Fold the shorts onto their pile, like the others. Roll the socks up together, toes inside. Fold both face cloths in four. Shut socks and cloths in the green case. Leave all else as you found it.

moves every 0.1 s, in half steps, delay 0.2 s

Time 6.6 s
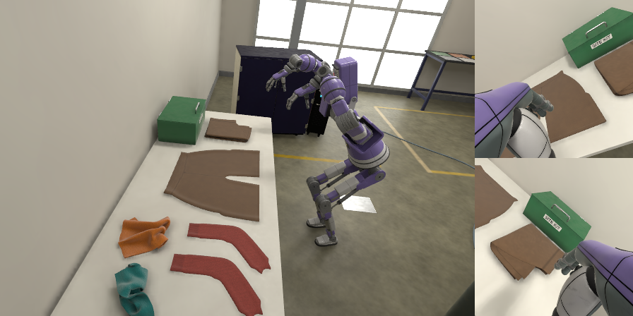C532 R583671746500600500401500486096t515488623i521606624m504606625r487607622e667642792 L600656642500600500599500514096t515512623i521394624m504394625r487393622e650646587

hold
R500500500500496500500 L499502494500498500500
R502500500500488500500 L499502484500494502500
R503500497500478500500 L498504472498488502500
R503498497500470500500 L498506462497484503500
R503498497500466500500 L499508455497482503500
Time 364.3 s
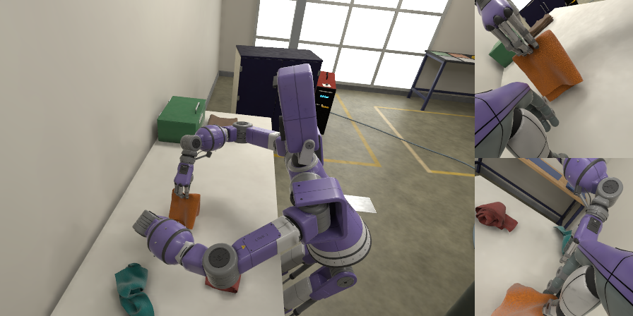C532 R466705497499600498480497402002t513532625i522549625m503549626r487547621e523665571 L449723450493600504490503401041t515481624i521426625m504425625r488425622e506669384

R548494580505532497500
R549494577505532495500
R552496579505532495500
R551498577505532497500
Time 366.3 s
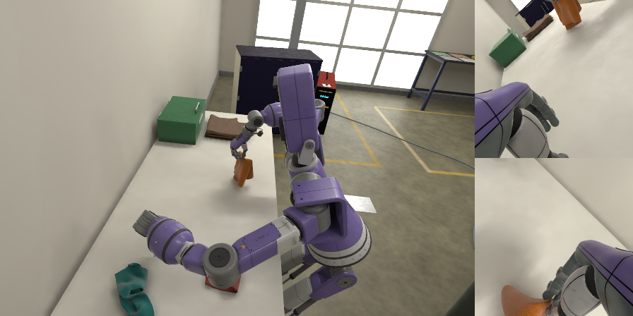C532 R525704574524597503404524483002t508532625i521546624m503550627r487547621e609637588 L449723451493600504490503401041t515481624i521426625m504425625r488425622e506669384

R537518560502518489500
R526518546502514491500
R517512533501508494500
R508506517501504496500
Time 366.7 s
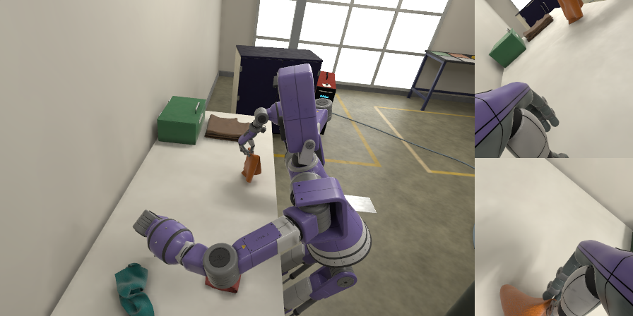C532 R535706588531595499405531500001t508532625i521546624m503550627r487547621e615634584 L449723451493600504490503401041t515481624i521426625m504425625r488425622e506669384

R503502505
hold
hold
hold
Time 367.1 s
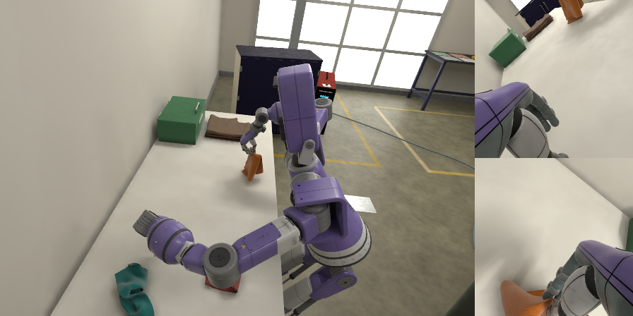C532 R538708592534594499406534504001t507532625i521545624m503550627r487547621e615634584 L449723451493600504490503401041t515481624i521426625m504425625r488425622e506669384

hold
R492506500500500498500
R484512501499500494500
R476516501498500492500
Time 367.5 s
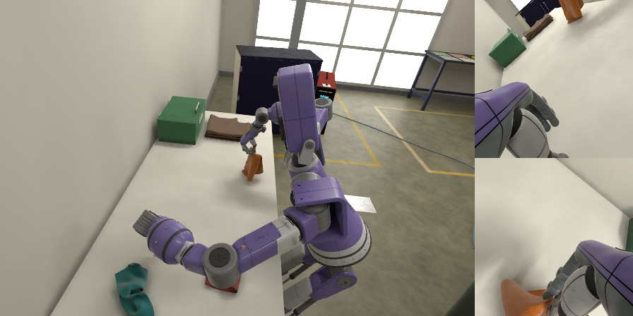C532 R538708592534594499406534504001t507532625i521545624m503550627r487547621e615634584 L449723451493600504490503401041t515481624i521426625m504425625r488425622e506669384

R470518502500500490500e456516524
R466516503500500490500e452522525
R464516504500500490500t512542480
R464514502500500492500
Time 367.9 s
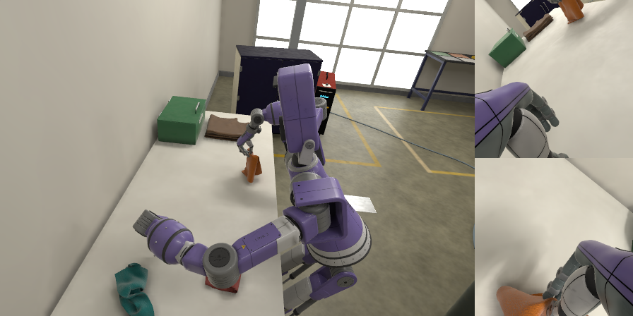C532 R533711592539592498408539504001t507531625i521545624m503550627r487547621e608636588 L449723451493600504490503401041t515481624i521426625m504425625r488425622e506669384

R464512502500500492500
R462508502500500492500
R464508502500500492500
R464510502501500494500
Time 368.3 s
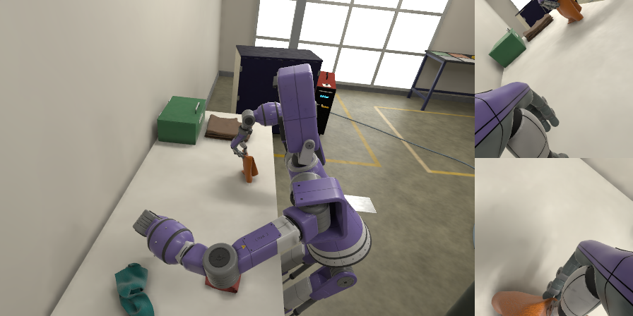C532 R526713593545589498411545504001t508531625i521545624m503550626r487547621e598640592 L449723451493600504490503401041t515481624i521426625m504425625r488425622e506669384

R464512502500500492500
R464514502500500490500
R464516502500500490500
R467518501500500490500
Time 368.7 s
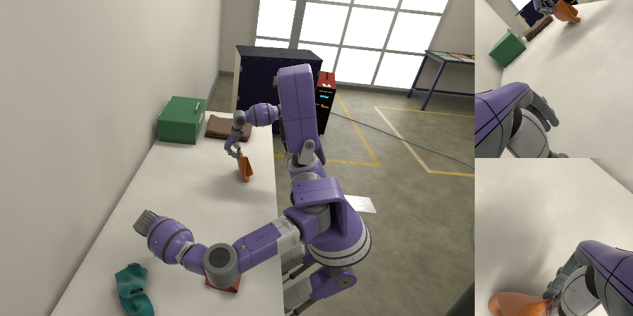C532 R519715593550587498413550504001t508531625i521545624m503550626r487547621e588644595 L449723451493600504490503401041t515481624i521426625m504425625r488425622e506669384

R469520500501500487500
R470520502502500489500
R474518501500500492500
R482512502499500494500
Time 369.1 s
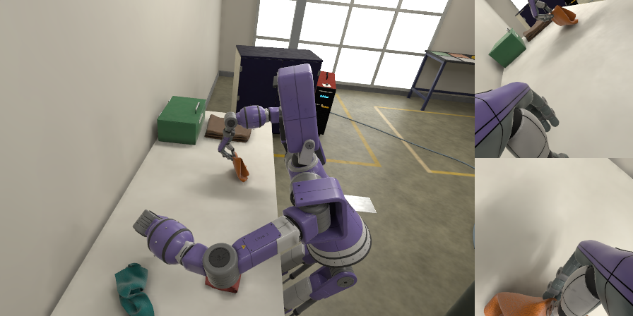C532 R512719593557582497418557504001t508531625i521545624m503550626r487547621e577650595 L449723451493600504490503401041t515481624i521426625m504425625r488425622e506669384

R488508501501500494500
hold
hold
R500500500
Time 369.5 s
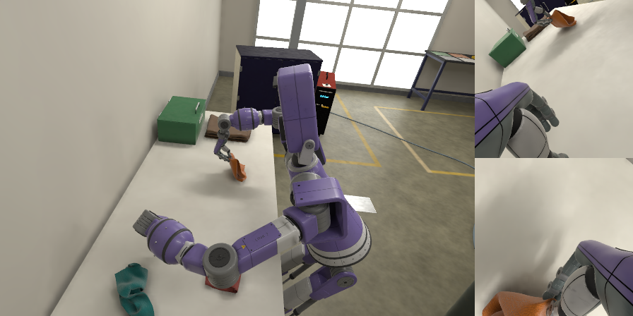C532 R508722594561579497421561504001t508531625i521545624m503550626r487547621e570653595 L449723451493600504490503401041t515481624i521426625m504425625r488425622e506669384

hold
hold
R504480499499498506500
R509458496499496515500
R512432491499494525500
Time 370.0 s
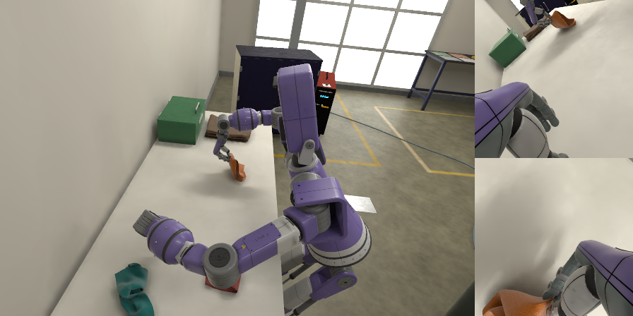C532 R507722594562579498421562504001t508531625i521545624m503550626r487547621e569654595 L449723451493600504490503401041t515481624i521426625m504425625r488425622e506669384

R513420485500490529500
R512416481500488531500
R511424475498486529500e564474493
R507428468495480524500e552488493
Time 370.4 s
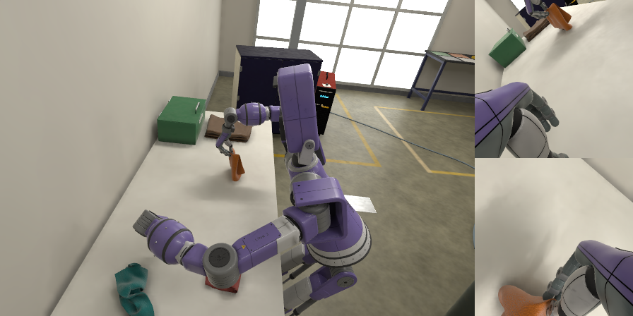C532 R509710592549587500413549500001t508531625i521545624m503550627r487547621e580647595 L449723451493600504490503401041t515481624i521426625m504425625r488425622e506669384

R503430458494472520500
R499434449495468515500
R498436441495468515500
R496440435493470516500
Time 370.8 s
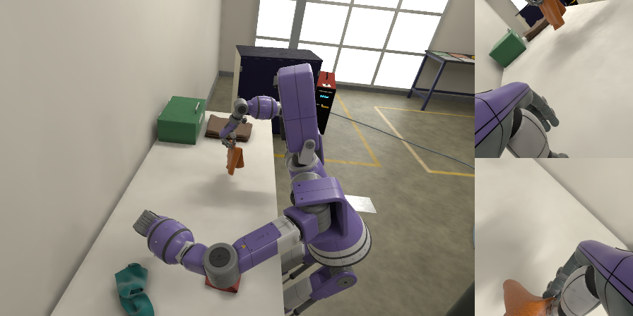C532 R510695586531595504406532486001t508532625i521545624m503551627r487547621e591643594 L449723451493600504490503401041t515481624i521426625m504425625r488425622e507669384

R496446431493470514500
R494454426493468516500
R492464424495468515500
R492474426494468511500
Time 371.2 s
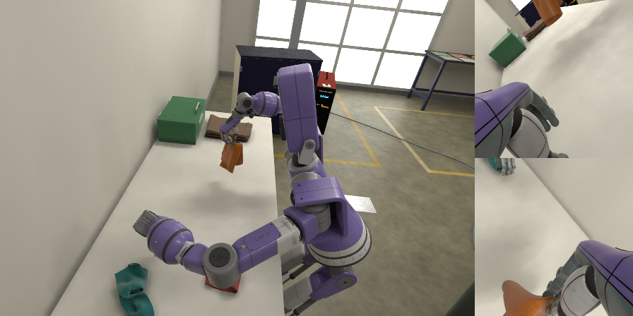C532 R509682573519598506409520464001t509532625i521546624m503551627r487547621e592643594 L449723451493600504490503401041t515481624i521426625m504425625r488425622e506669384

R490482424494468509500
R488490425493468506500
R487492421493466504500
R487492419493464504500
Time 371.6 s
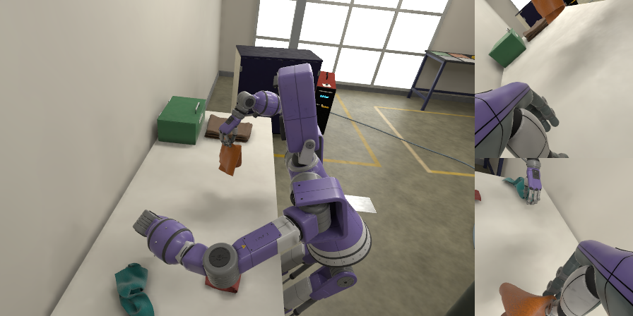C532 R507676557509599506419511443001t510532625i521546624m503551627r487547621e588644594 L449723451493600504490503401041t515481624i521426625m504425625r488425622e506669384

R484492417493466504500
R482492416495466503500
R479494412495466503500
R480496414495468503500
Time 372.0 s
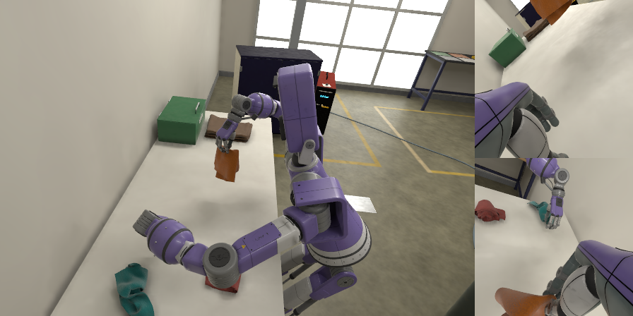C532 R504674540505600503435505424001t511533625i521547625m503551627r487547621e576647595 L449723451493600504490503401041t515481624i521426625m504425625r488425622e506669384

R480496414495470503500e415512483
R480496414495470503500e413508476
R478496417495472505500e414508469
R479500421495474503500e419510466
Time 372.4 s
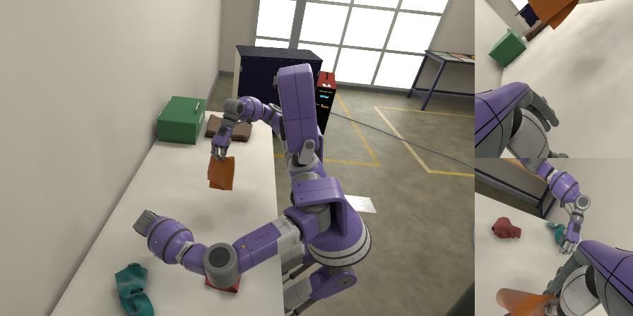C532 R500674522502600501455502411001t511533625i521547625m503550627r487547621e557650593 L449723451493600504490503401041t515481624i521426625m504425625r488425622e506669384

R483500432495476503500
R487498448497482503500
R491500467498490502500
R496500482498494500500
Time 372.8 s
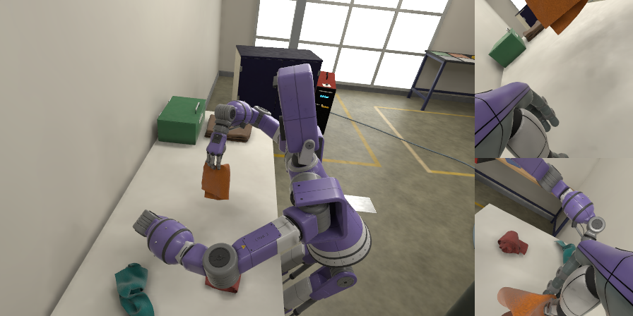C532 R496673505500600498473498404001t512533625i521548625m503550627r487547621e540652586 L449723451493600504490503401041t515481624i521426625m504425625r488425622e506669384

R499500494498498500500
hold
hold
hold
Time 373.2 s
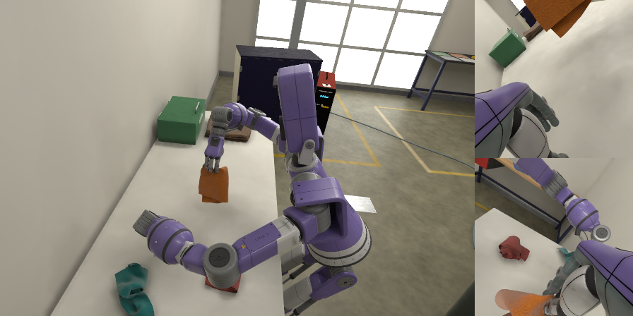C532 R495673500500600497478497403001t512533625i521548625m503550627r487547621e535653583 L449723451493600504490503401041t515481624i521426625m504425625r488425622e506669384

hold
hold
hold
hold
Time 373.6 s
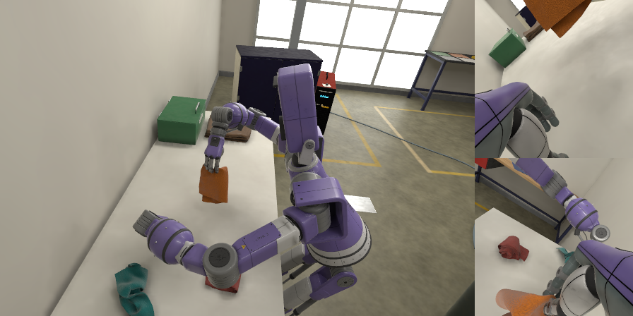C532 R495673500499600497478497403001t512533625i521548625m503550627r487547621e536653583 L449723451493600504490503401041t515481624i521426625m504425625r488425622e506669384

hold
hold
R501510494500496500500
R501522487500490498500
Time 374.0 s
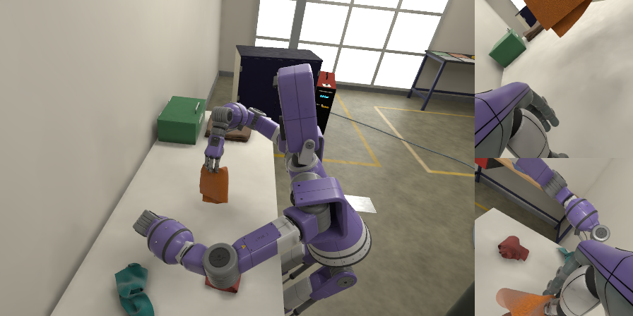C532 R495673500499600497478497403001t512533625i521548625m503550627r487547621e536653583 L449723451493600504490503401041t515481624i521426625m504425625r488425622e506669384

R498534482499486496500
R494542481499484494500
R484544483499486494500
R473542487499492494500
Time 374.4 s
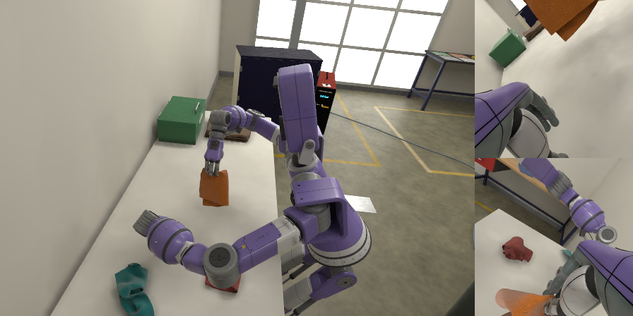C532 R495677498501600496483497401001t512533625i521548625m503550627r487547621e534655582 L449723451493600504490503401041t515481624i521426625m504425625r488425622e506669384

R463538491501496494500
R460534492501496494500
R458534493e477510480
R460534494499498496500
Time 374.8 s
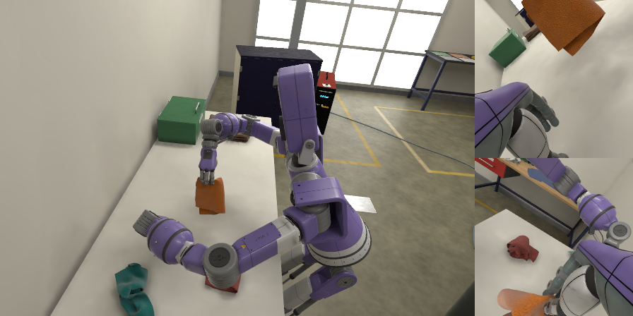C532 R490686495506600496490497401001t512533625i522548625m503550627r487547621e529660578 L449723451493600504490503401041t515481624i521426625m504425625r488425622e506669384

R458532497499500496500
R459534499499500496500
R459534499500500498500
R459534500500500498500
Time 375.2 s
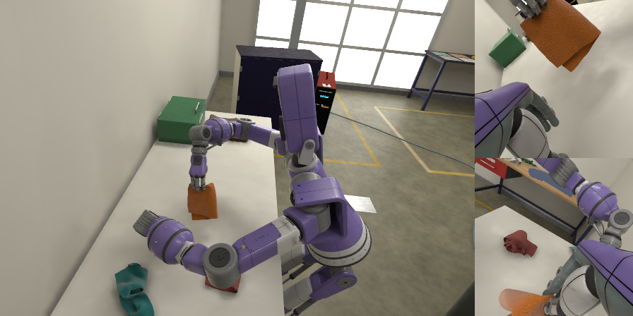C532 R481693494510599496492497400001t512533625i522548625m503550627r487547621e524662573 L449723451493600504490503401041t515481624i521426625m504425625r488425622e506669384

R459534500500500498500
R459534500502500498500
R459534500
R462534502500500502500
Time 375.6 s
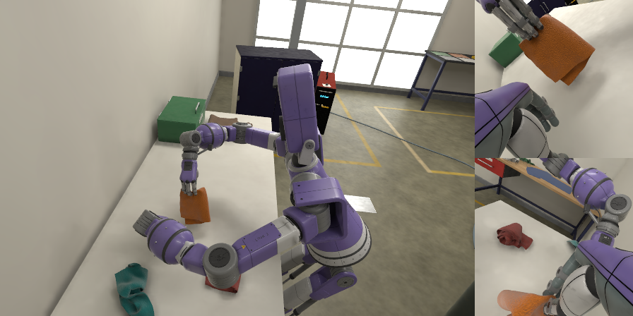C532 R473700494512599495492497400001t512533625i522548625m503550627r487547621e520666568 L449723451493600504490503401041t515481624i521426625m504425625r488425622e506669384

R462534502
R462536502499500504500
R462536502501500504500
R462536502501500504500e487506478
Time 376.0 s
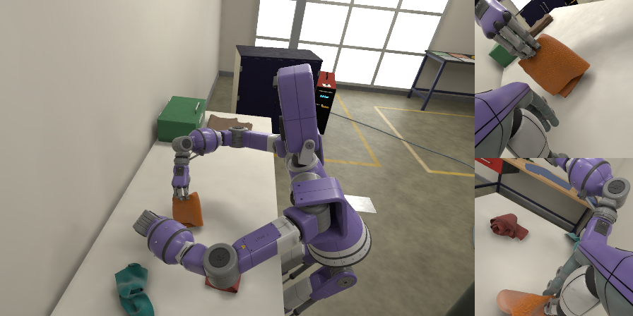C532 R465707494513599496492497400001t512533625i522548625m503550627r487547621e517669563 L449723451493600504490503401041t515481624i521426625m504425625r488425622e506669384

R464536502501500504500e485504477
R462536504501500506500
R462536502499500506500
R462534502499502506500
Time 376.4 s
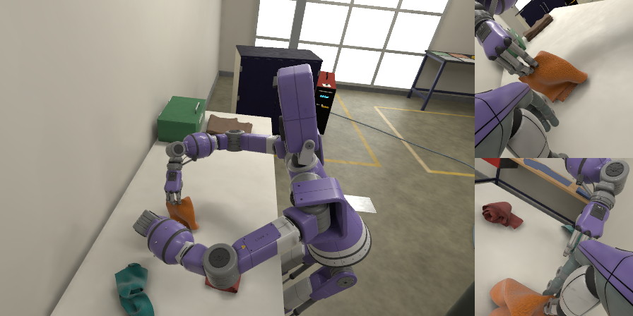C532 R457715495511599496492497400001t512533625i522548625m503550627r487547621e513670558 L449723451493600504490503401041t515481624i521426625m504425625r488425622e506669384

R462536502502502508500
R464534502502500510500
R465532501500498510500
R470526502500500508500
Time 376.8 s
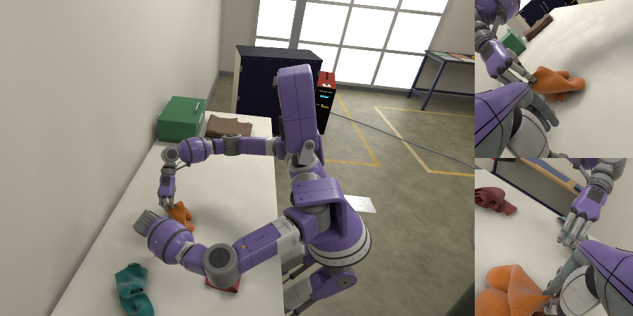C532 R448723495506600496491497400001t512533625i522548625m503550627r487547621e511673551 L449723451493600504490503401041t515481624i521426625m504425625r488425622e506669384

R478520501501500506500
R484514499501500504500
R490508500
R496504501500500502500
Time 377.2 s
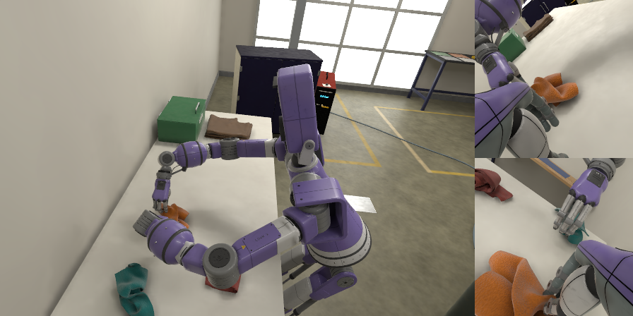C532 R442728495501600496492496400001t512533625i522548625m503550627r487547621e509675546 L449723451493600504490503401041t515481624i521426625m504425625r488425622e506669384

hold
hold
Rt507540482
Rt506535485i497483492m502490494r500503501
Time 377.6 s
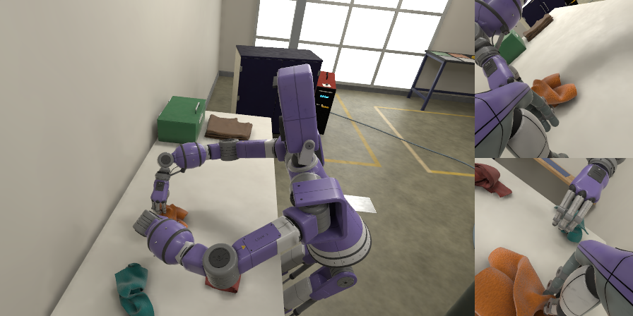C532 R441729495500600496492496400001t512533625i521548625m503550627r487547621e508675544 L449723451493600504490503401041t515481624i521426625m504425625r488425622e506669384

Rt504515494i499501499m501504497r499511501
Rt502493500i500517501m501516499r499521501
Rt503486500i500522501m501518499r500521500
Rt503485500i499521499m502516499r501514499
Rt501491499i499513498m501510499r501507499
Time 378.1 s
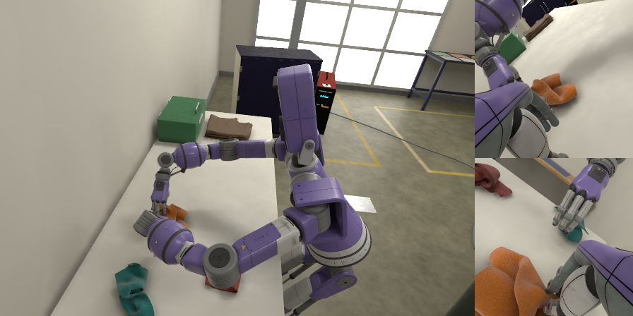C532 R441729495500600496492496400007t512533624i521554627m503557625r487558622e508675544 L449723451493600504490503401041t515481624i521426625m504425625r488425622e506669384

Rt500498500i500504499m500504500
Rt500501500
Ri500499500
Ri500499500
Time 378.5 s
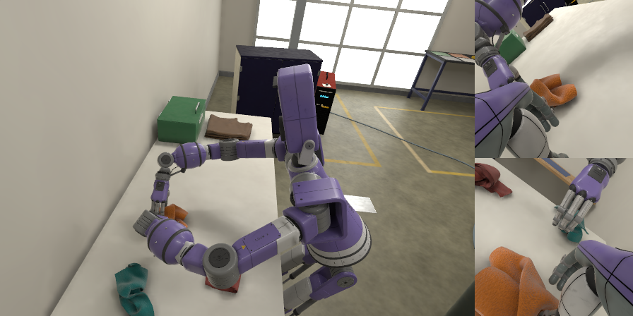C532 R441729495500600496492496400039t515520624i521574625m504573625r488573622e508675544 L449723451493600504490503401041t515481624i521426625m504425625r488425622e506669384

hold
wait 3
R502492502
R505480503
R508468507500500502500
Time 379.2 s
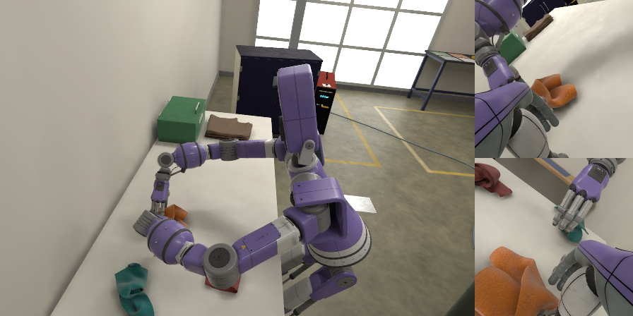C532 R441729495500600496492496400037t515521624i521573625m504573625r488573621e508675544 L449723451493600504490503401041t515481624i521426625m504425625r488425622e506669384

R512458510
R518454517501502504500
R523456522499502504500e521482549
R528462527497502503500
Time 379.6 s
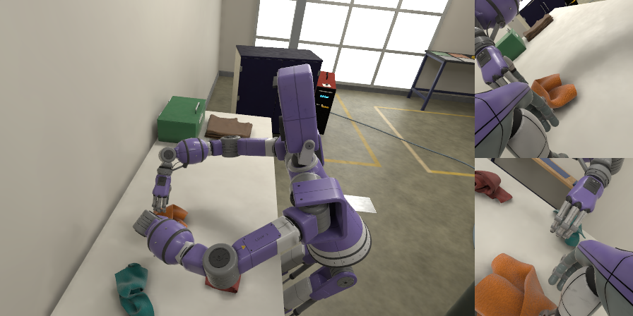C532 R443722497498600497492497400037t515521624i521573625m504573625r488573621e509673549 L449723451493600504490503401041t515481624i521426625m504425625r488425622e506669384

R529468529497502503500
R529476529498504502500
R526478527
R521486524498502500500
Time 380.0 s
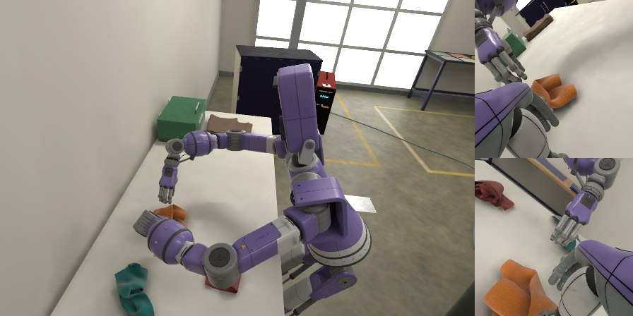C532 R448715503495600496490495401037t515521624i521573625m504573625r488573621e515670559 L449723451493600504490503401041t515481624i521426625m504425625r488425622e506669384

R516492519
R510496510500500500500
hold
hold
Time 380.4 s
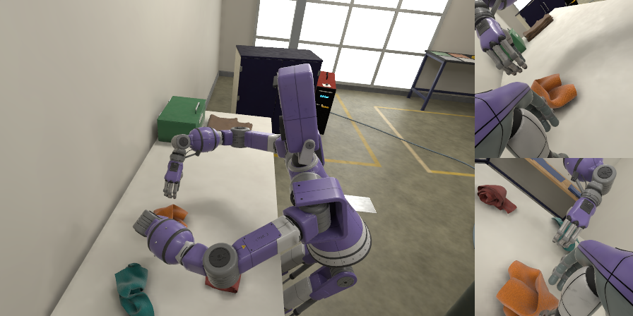C532 R452712507494600495489494401037t515521624i521573625m504573625r488573621e520670566 L449723451493600504490503401041t515481624i521426625m504425625r488425622e506669384

R500500502 L500500500500498500500
R506500507498506500500 L504498501502492500500
R513500514496514501500 L511496502504486499500
R521502522496522499500 L519494502504476499500e517492466
R524502526494526499500 L523492503505470497500
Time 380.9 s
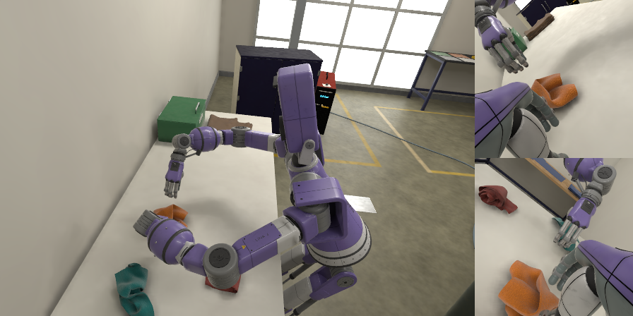C532 R453712508494600495487494401037t515521624i521573625m504573625r488573621e521670568 L449723451493600504492503400041t515481624i521426625m504425625r488425622e507669383

R526504527494530499500 L525494503507468496500
R526504525494530499500e550492543 L525496503507468496500
R525506523494530499500 L525496503506468499500
R525506523494530499500 L523496503506468499500
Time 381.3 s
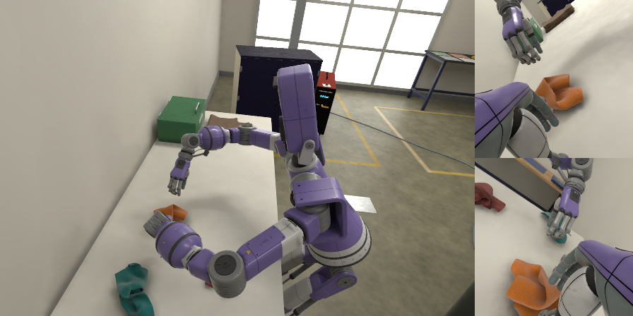C532 R458712513493599492470491405037t515521624i521573625m504573625r488573621e529670576 L454721451494600506512507401041t515481624i521426625m504425625r488425622e511668376

R525508523494530499500 L523496503508466498500
R525508519494528499500 L525498503507466496500
R524508515494528501500 L526498505507468496500
R524508515494530501500 L524500505506468499500e517494482
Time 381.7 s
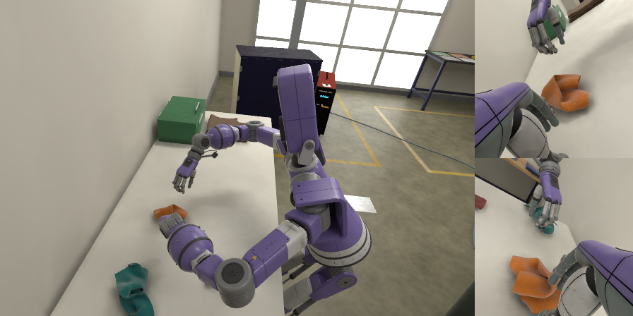C532 R463713518492599490449487415037t515521624i521573625m504573625r488573621e539668583 L459721452493599509535511407041t515481624i521426625m504425625r488425622e516667369

R525510513495530503500 L526502505504468501500
R525512511497528503500 L526500507505468503500
R525512511497528505500 L526504509505468503500
R523512511497530505500 L524504509505466505500
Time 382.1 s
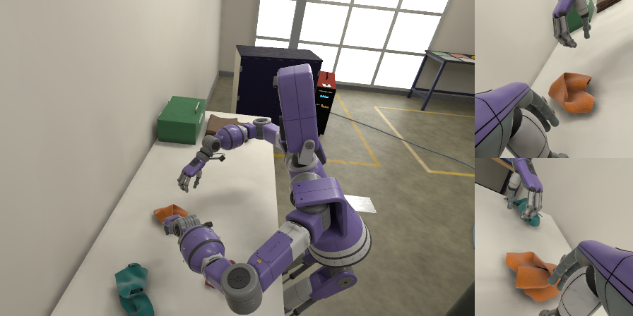C532 R468715521488599488433483428037t515521624i521573625m504573625r488573621e548666588 L464720453491599512555515418041t515481624i521426625m504425625r488425622e520666365

R522514510497530505500 L522504510505466505500
R522516510497530503500 L522504510505468505500
R522518510497530503500 L523504513503468505500
R522518508497528505500 L525506513503468505500
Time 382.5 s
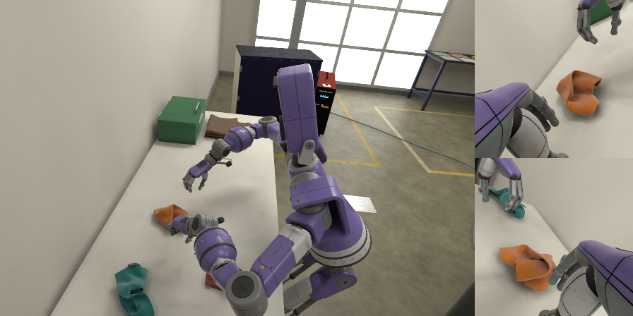C532 R472718523482598489420479444037t515521624i521573625m504573625r488573621e556665591 L469721455485598512573519434041t515481624i521426625m504425625r488425622e524672364

R519516504497526505500 L521506512503470505500e498532519
R517514503498524502500 L519506510503474503500e494526520
R511512502498518502500 L514506507503480503500
R508508500498512502500 L509504506502486502500
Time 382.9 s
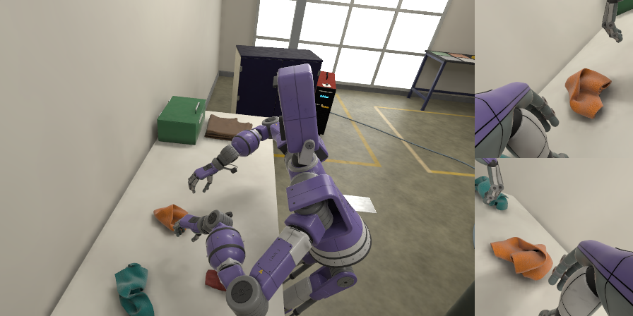C532 R477721525477597491411476462037t515521624i521573625m504573625r488573621e561667592 L473722457479597511585524453041t515481624i521426625m504425625r488425622e524679367

R504504501 L505502503
R502502500500502500500 L502500502500498500500
hold
R500500500
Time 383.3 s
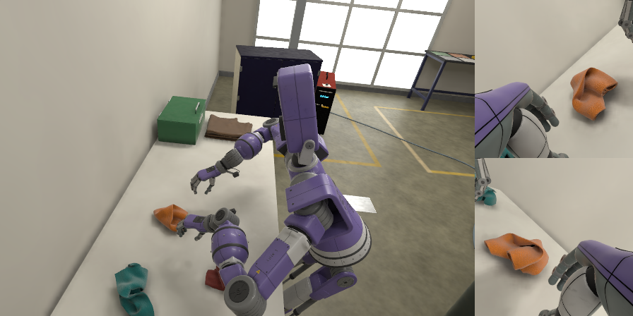C532 R479723525475597492408474471037t515521624i521573625m504573625r488573621e562668592 L475723459476597510589526463041t515481624i521426625m504425625r488425622e524683370

L498500502t500501500i500499500r500499500
L494500509500496498500
L490502519498492498500
L482502532497490497500
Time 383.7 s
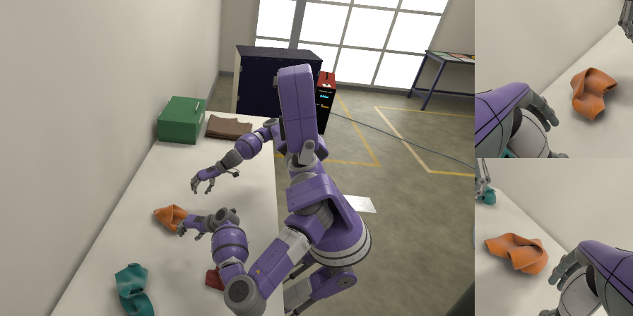C532 R479723525475597492408474471037t515521624i521573625m504573625r488573621e562668592 L475723459476597510589526463041t515481624i521426625m504425625r488425622e524683370

L480504541499486494500
L479504543498484492500
L479506545498484492500
L477508544497484495500
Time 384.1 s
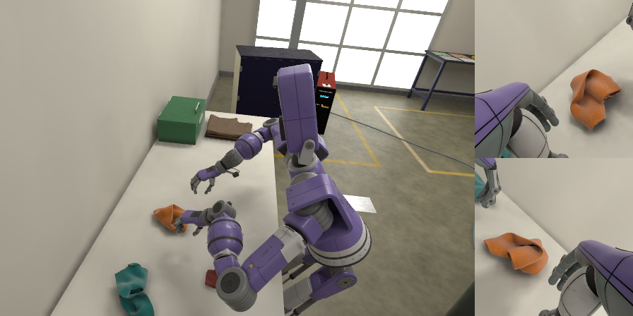C532 R479723525475597492408474471037t515521624i521573625m504573625r488573621e562668592 L472724466479598507593522471042t515482624i521425625m504425625r488425622e518686378

L477512544497482495500e471508567
L479512543499484494500e474506563
L481514543499484494500e480508561
L482520539499486496500
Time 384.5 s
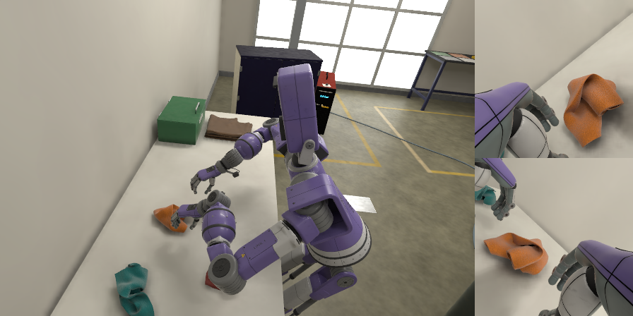C532 R479723525475597492408474471037t515521624i521573625m504573625r488573621e562668592 L467726476484599503597516483042t515482624i521425625m504425625r488425622e510689395

L481524537500488498500
L486534530499490496500
L489536523499490496500
L494538511
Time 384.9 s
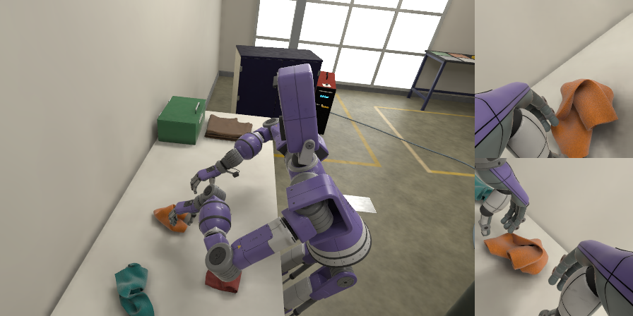C532 R479723525475597492408474471037t515521624i521573625m504573625r488573621e562668592 L463730483486599501599514491042t515482624i521425625m504425625r488425622e509691404

L499536504
L500530500
L500520500
L500510500
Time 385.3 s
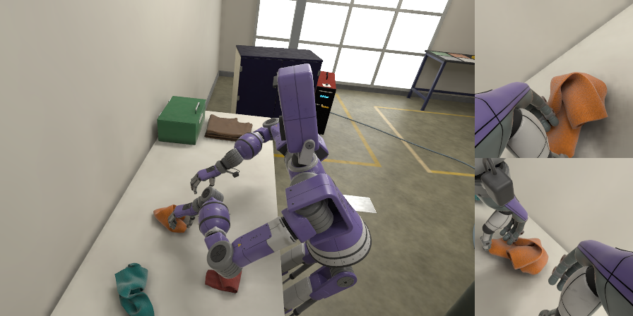C532 R479723525475597492408474471037t515521624i521573625m504573625r488573621e562668592 L462738485488599500599512495042t515482624i521425625m504425625r488425622e510695409

Lm500499500
hold
Li500499500
L500502500
L500504500
hold
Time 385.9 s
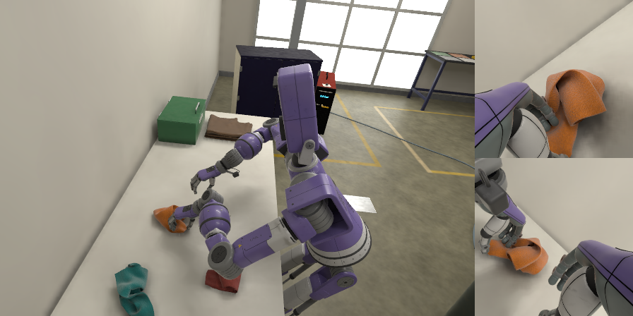C532 R479723525475597492408474471037t515521624i521573625m504573625r488573621e562668592 L462739485488599500599512495042t515482624i521425625m504424625r488425622e510696409

L500504500m501500500
L500506500
hold
hold
